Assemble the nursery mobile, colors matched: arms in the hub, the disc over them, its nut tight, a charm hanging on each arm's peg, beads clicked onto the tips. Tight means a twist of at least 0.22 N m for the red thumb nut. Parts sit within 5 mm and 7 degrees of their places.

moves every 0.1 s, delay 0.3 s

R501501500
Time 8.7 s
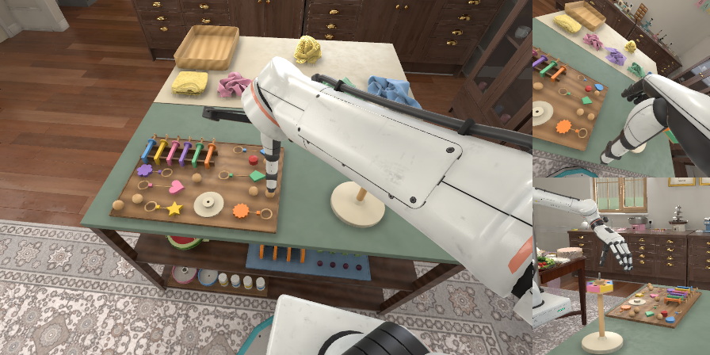C552 R508613359501600500526500597136t521485675i530648677m506649678r482650673l460647646e553530236

hold
Ri501500500m501500500r500485502l500497502
Ri503500500m502500500r501441491l502469509
Rm503500500r502417458l509424494
Ri502501500r503434425l510416453
Rr502472437l506450436
Rr501496470l501488454
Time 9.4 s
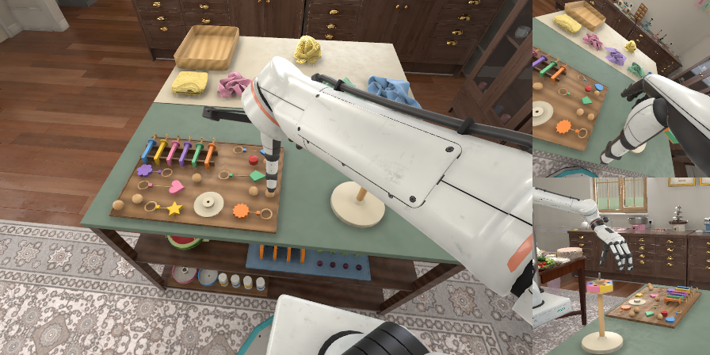C552 R508613359501600500526500597136t521485675i532648677m507649678r483603669l462623654e553530236

Rl500502481
Ri501499500r500500497l501501493
R495503506499495500500t500506502i501494501m500494500l501501496
R486507516497488499500t500511501i500490500m500488500
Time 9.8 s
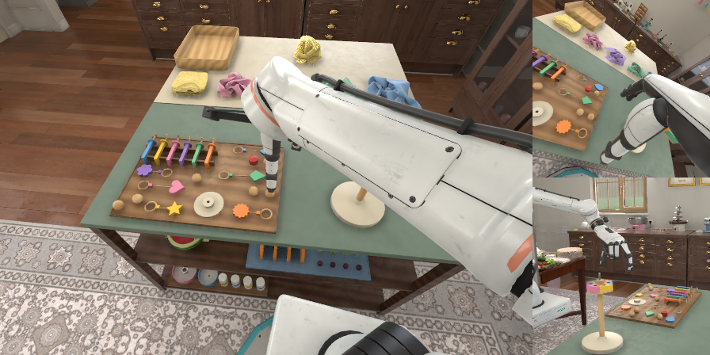C552 R508613359501600500526500597136t521484675i533648677m509649678r485557596l469554590e553530236

R475513528495480498500t500511501i500494499m500488500
R465518537493473499500t500511500i500496498m500488500
R461522541493470500500t500511500i500493499m500488500
R460524541493470501500t500512500i500489500m500488500
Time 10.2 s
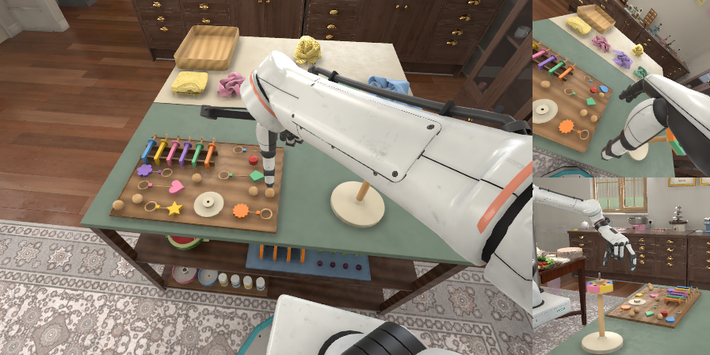C552 R504615364503600497514503599123t522493677i533636680m509640678r485557594l470555585e550529240

R462525538494471502500t500511500i500489500m500488500
R462527538496471503500t500511500i500489500m500488500
R462528538498471505500t500510500i500489500m500488500
R463526537500471507500t500509500i500489500m500488500
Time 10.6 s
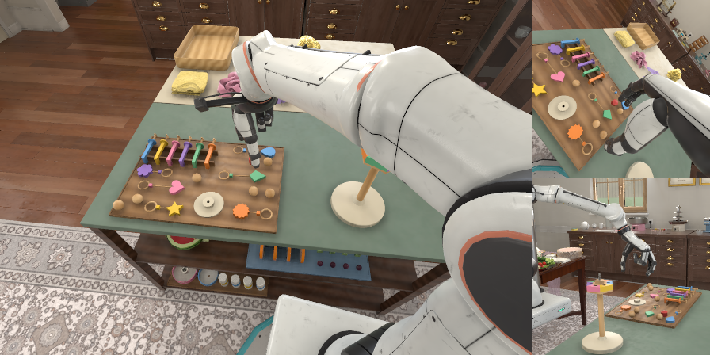C552 R488625380509599485470517594096t522508677i533626678m509624678r485557594l470555585e539529264

R464524537503470508500t500509500i500488500m500488500
R465522536505470510500t500509500i500488500m500488500
R467521535507471512500t500510500i500487500m500488500
R469520534508472514500t500510500i500487500m500488500
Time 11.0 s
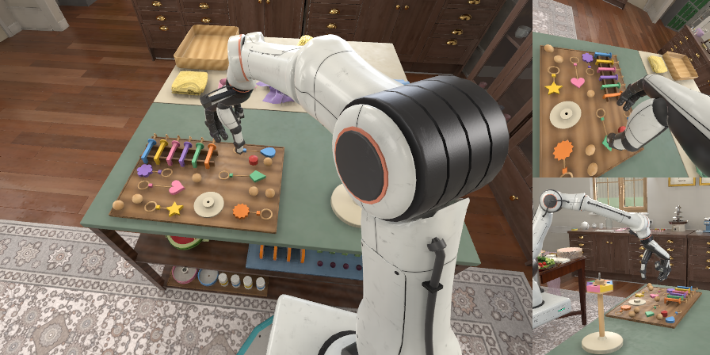C552 R472637397511598485432519571068t522520677i533611678m509608678r485557594l470555585e529538291

R471521531508473514500t500511500i500487500m500489500
R473525526507478513500t500511500i500494500m500495500
R476528518505484511500t500511500i500495500m500497500
R482524510503490508500t500507498i500494498m500495498r500501499l500500499
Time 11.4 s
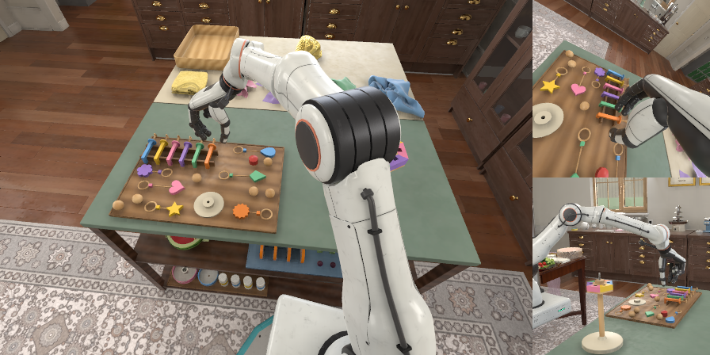C552 R457646413501600496406502534039t522533677i533594678m509592678r485557594l470555585e523554311

R489518504502495505500t500501500i500498500m500499500r500501500l501500500
R495509500t500502500i500499500m500499500
Rt501511498i499496499m500496499r500500498l501501498
Rt500502500i500501500m500501500r500500501l500501500
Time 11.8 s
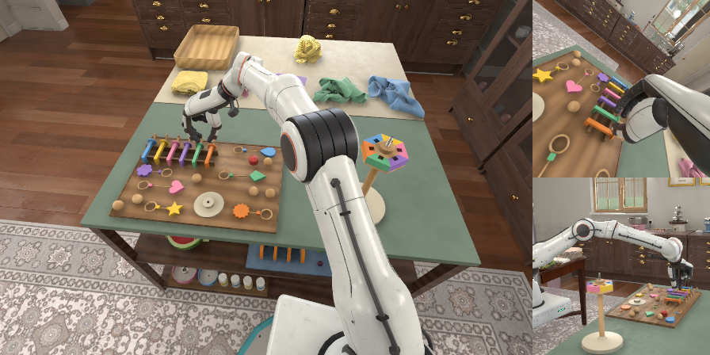C552 R447657420489599501401489512020t522545676i534585677m509585677r486557593l469555584e520571325

Rr500500501l500500501
hold
hold
R501500498
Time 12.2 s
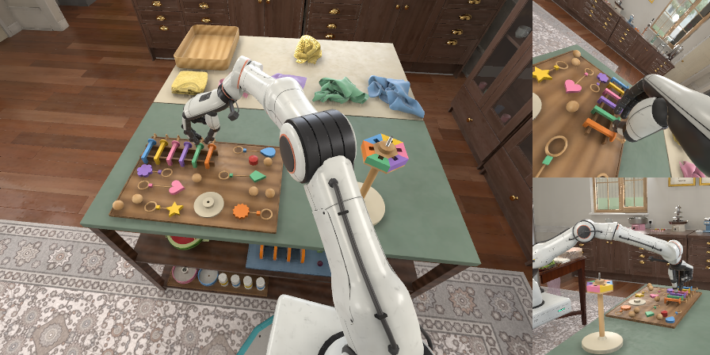C552 R446658421488599501401488512015t522549676i533585678m509585677r486557593l470556584e519573326

hold
R501500498
hold
hold
hold
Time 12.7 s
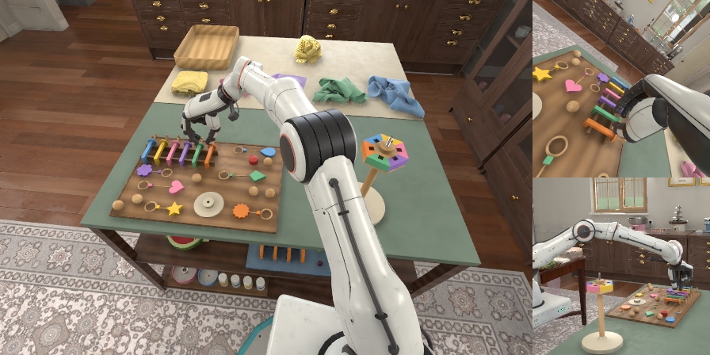C552 R447658420488599502402488512020t522546676i534587678m509587678r486557594l470556585e519572325

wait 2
R492509495
R484518491500501500500
R483524490
R488522493
R493521496
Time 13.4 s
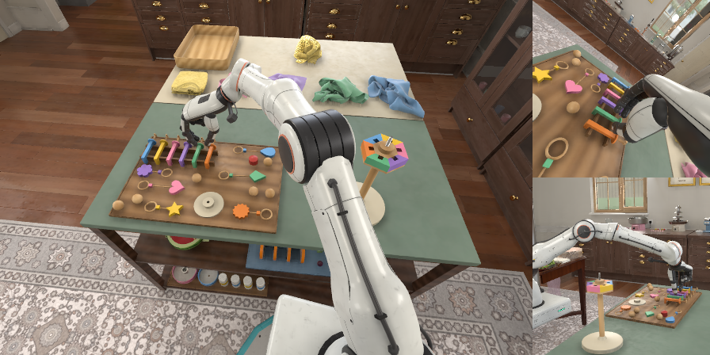C552 R444661419488599501402488512020t521546676i534587678m509587678r486557594l470556585e519573325

R497516499
R500509499
R500502499
hold
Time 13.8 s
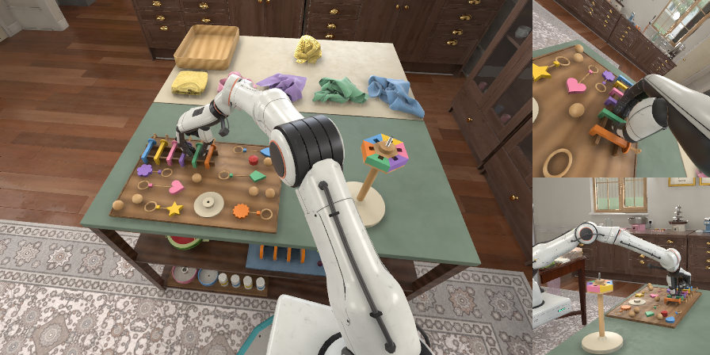C552 R439671417488599501402488513020t522546676i534587678m509587678r486557594l470556585e515575326

hold
Rt500505500i500495500m500496500
hold
Rt500505500i500495500m500496500
Rt500504500i500495500m500496501
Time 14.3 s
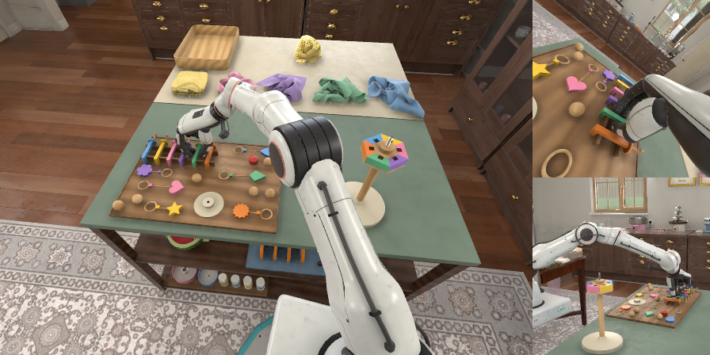C552 R439671417488599502402487513019t522546676i534587678m509586677r486557594l470556585e515576326

Rt500499500i500499500
Rt500507498i499497499m500498499r500500499l500500499
Rt502522492i498490496m500493495r500500496l501500496
Rt504535485i497484493m499487492
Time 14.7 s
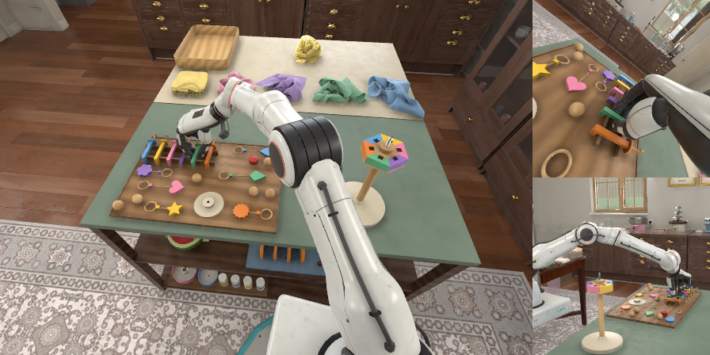C552 R439671417487599502402487513010t522551677i534581679m509581678r486557594l470556585e515576326

Rt504536484i497482493m499485492r500500496l501501496
Rm499484492r500500496l501501496
Ri496482493r500501496
Rr500501496l501501497
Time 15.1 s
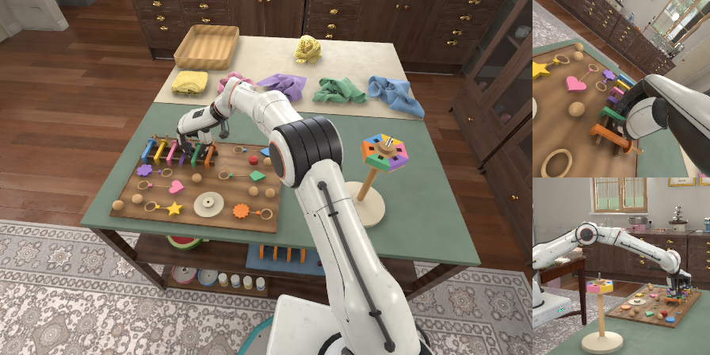C552 R439671417488599502402487513006t522553676i534581678m509581677r486557590l470556582e515576326

Rr500501496l500501497
hold
Rr500501496l500501497
R501497498
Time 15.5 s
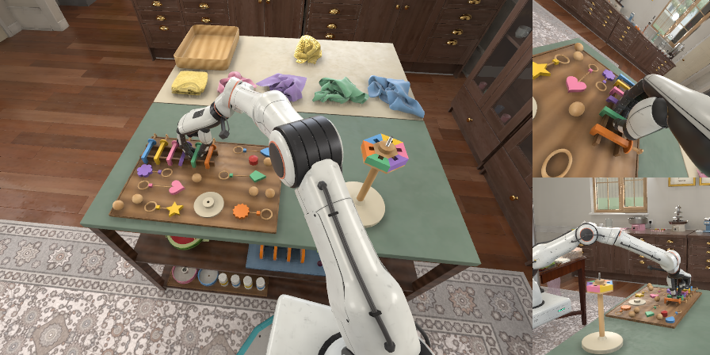C552 R439671417488599502402487513006t522554676i533581678m510581677r486558585l470557577e515576326

R501489498
R501476499t504534485r499502498l500501499
R502464499500501499500
R510458495498507497500
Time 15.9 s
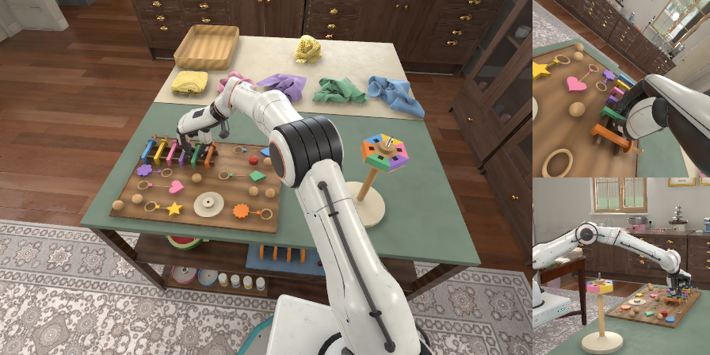C552 R439671417488599501402488513006t522554676i533581678m510581677r486559581l469559573e515576326

R522458490495514494500
R533462486493520491500
R539468485491525489500
R542474483490527488500
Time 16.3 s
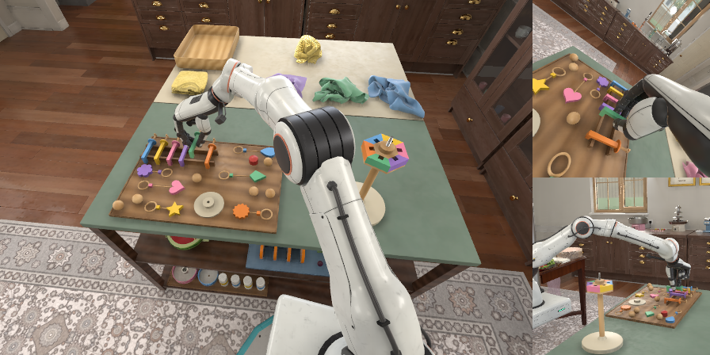C552 R442655416491600500403491521006t522554676i533581678m510581677r486560580l469560573e517569322

R545477483489529488500
R546479482489530488500
R547481482489530488500
R548483482489531489500
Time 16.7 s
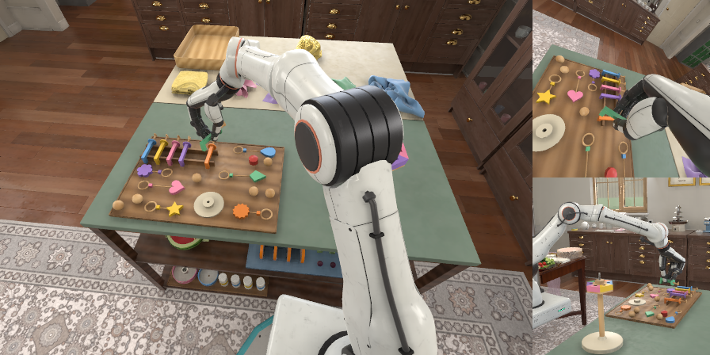C552 R460642409503599488417509556006t522554676i533581678m510581677r486560580l469560573e522552310

R549484482490532489500
R549485480491532489500
R548485479492532489500
R547485478493533489500
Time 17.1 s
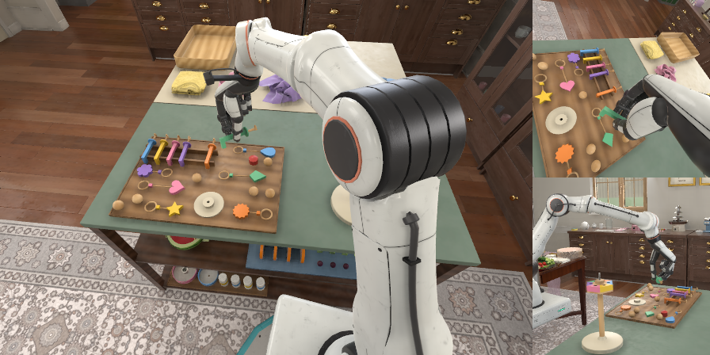C552 R480633400506595470455530584006t522554676i533581678m510581677r486560580l469560573e528543299

R545485478495533489500
R544484477496533489500
R544482477497533489500
R543481476498533489500
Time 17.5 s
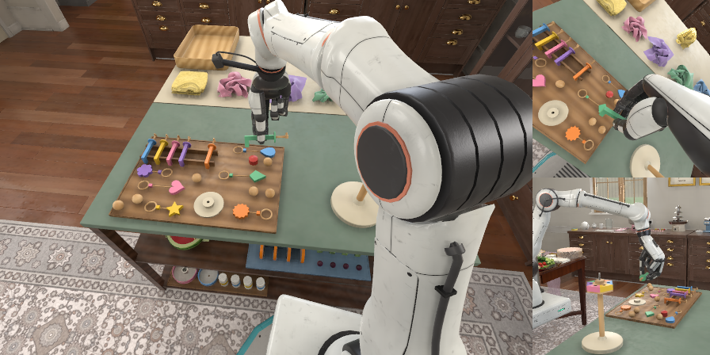C552 R500626391499591459505541591006t522554676i533581678m510581677r486560580l469560573e533537289

R542481475499534489500
R541481475499534489500
R540480475498533490500
R540480475498533490500
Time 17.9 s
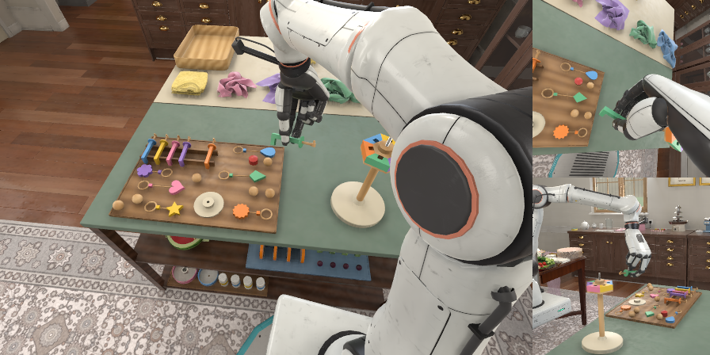C552 R516619382490591460548540578006t522554676i533581678m510581677r486560580l469560573e536533280

R540481475498534491500
R540482475498534491500
R541482475498534491500
R540484475498534492500
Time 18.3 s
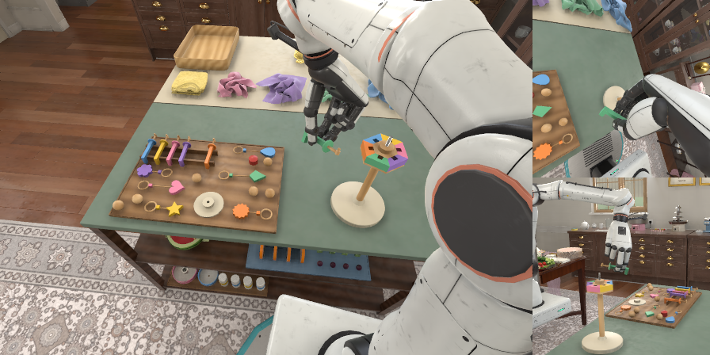C552 R534608370482594469588529537006t522554676i533581678m510581677r486560580l469560573e539530272

R540487475498534492500
R538492477498532493500
R534498480498528494500
R527506484497523494500
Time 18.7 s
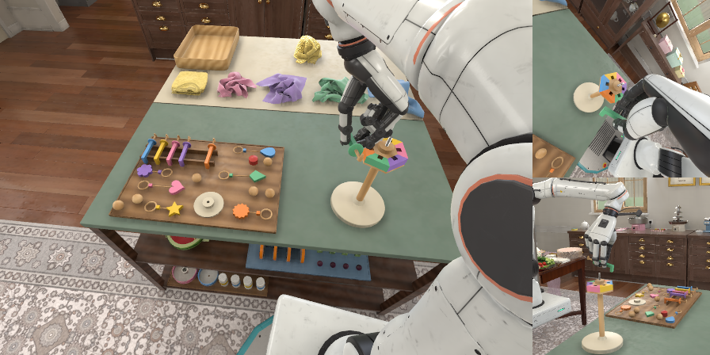C552 R552600360479596481597518486006t522554676i533581678m510581677r486560580l469560573e542530269

R517512489497515496500
R509512494498507498500
R504507497
R501503499499500499500
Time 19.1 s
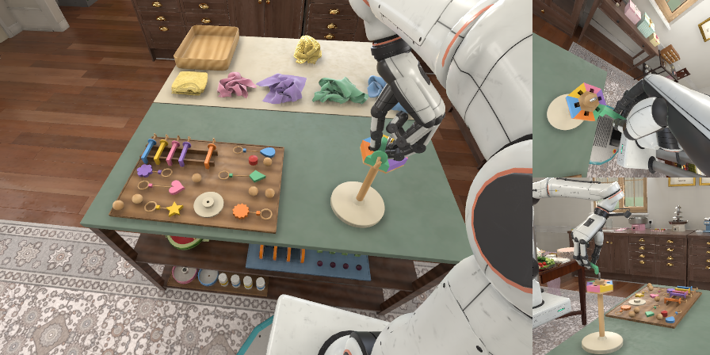C552 R564599353480597488587512452006t522554676i533581678m510581677r486560580l469560573e544529268

hold
Rt505534486m498483492r500501499
hold
hold
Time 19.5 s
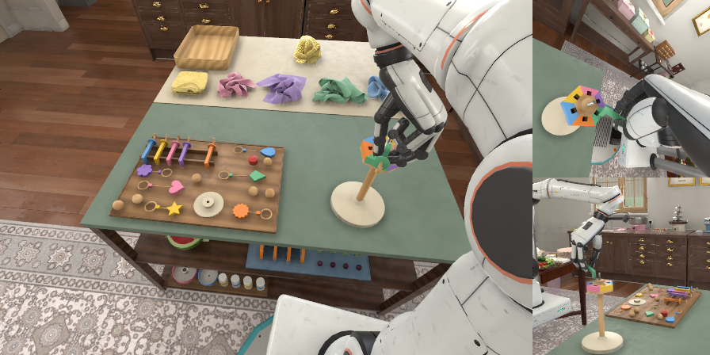C552 R566602351482598488584509446006t522554676i533581678m510581677r486560580l469560573e544530269

hold
hold
hold
hold
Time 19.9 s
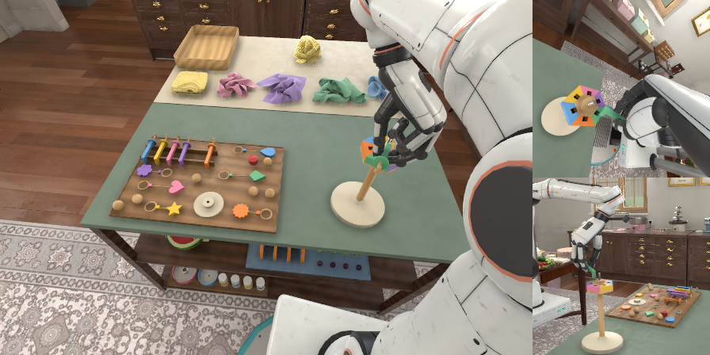C552 R566602351482598487584509447006t522554676i533581678m509580677r486561579l469560572e544530269

hold
R499505502501501502500
R499508504501501503500
R501508502501500502500
R502506499
R502505498
R502505498
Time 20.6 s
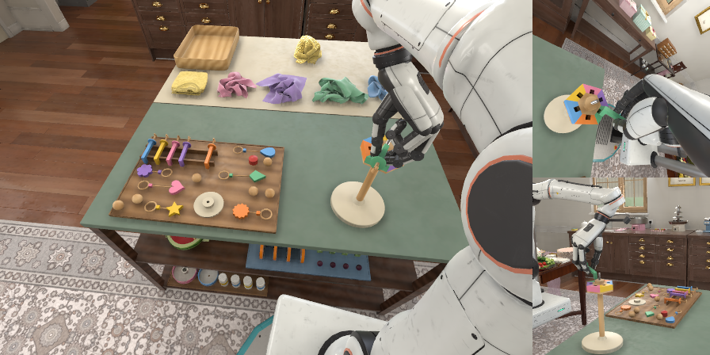C552 R565604353479597488583511446006t522554676i533581678m509580677r486561579l469560572e544530270

R503504498
R504503498
R504504499500500498500
R502504500501501496500
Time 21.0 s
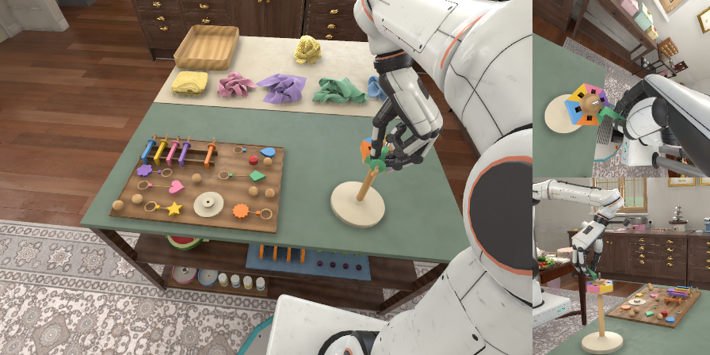C552 R566606352479597489583512446006t522554676i533581678m509580677r486561579l469560572e544530270

R499505499501501493500
R497506499502501490500
R494509499502501487500
R493511499502501486500
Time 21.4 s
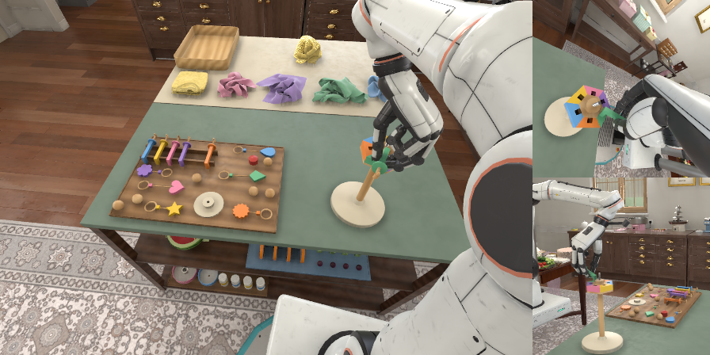C552 R567607352482598490583509446006t521553676i533580678m509580677r486561579l469560572e544530270

R495509499501501491500
R499505499500500497500
R501501499
hold
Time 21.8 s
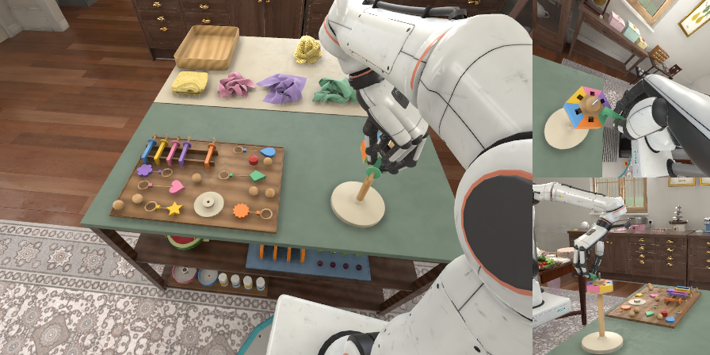C552 R565609352499600493583497445006t521553676i533580678m509580677r486561579l469560572e543530269

R501502499
R500507500498500499500
R499511501497500497500
R499510501
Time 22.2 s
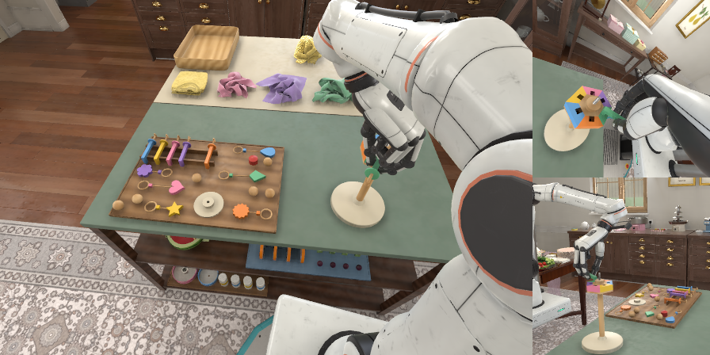C552 R565610352502600493583495445006t521553676i533580678m509580677r486561579l469560572e542530269

R500504500499500499500
hold
hold
Rt504526490i498487495m499487493
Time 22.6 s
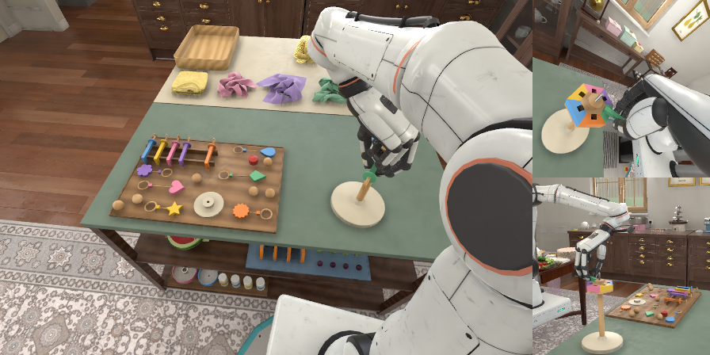C552 R565613352505599490583491445006t521553676i533580678m509580677r486561579l469560572e542530272

Rt501509498i499496499m499495498
Rt500499500i500501500m500501500
Rt500499500i500501500
Rt500499500i500502500m500502500
Rt500499500i500502500m500502500
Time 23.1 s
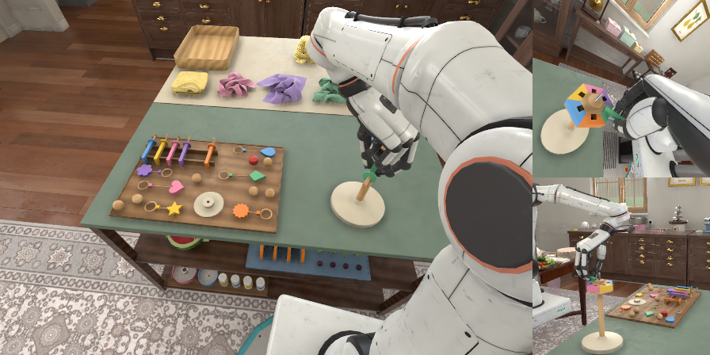C552 R565613353505599490583490445007t521553676i533580678m509580677r486561579l469560572e541530272

Rt500495500i500505500m500506500r500499502l500499502
Rt500494500i500505500l500500504
Rr500497508l500498505
Rr500498506l501497508
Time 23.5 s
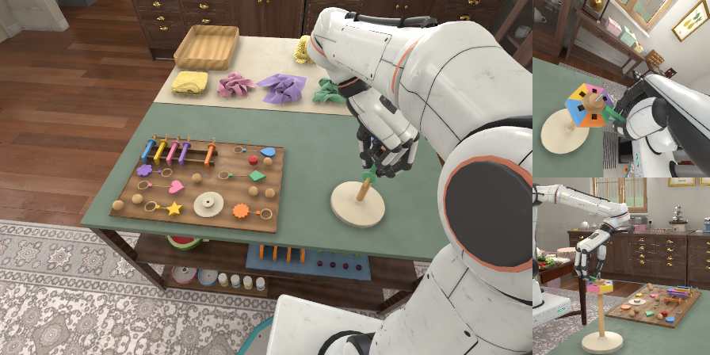C552 R565613353505599490583490445012t521550677i533583678m509583678r486561579l469560572e541530272

R501499499
R501486499r500500503l501498504
R501472499r500500503l501500502
R500467499r500500503l501500502
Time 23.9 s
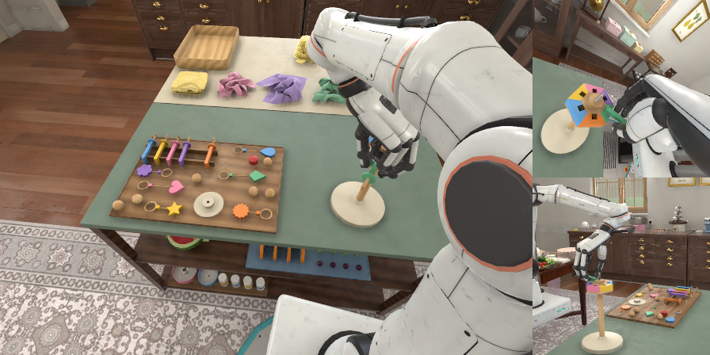C552 R564613353505599490583490445022t521545677i533588678m509588678r486558586l469557579e541530272

R500470499r500500503
R501483499r500500503
R501496499r500500503
hold
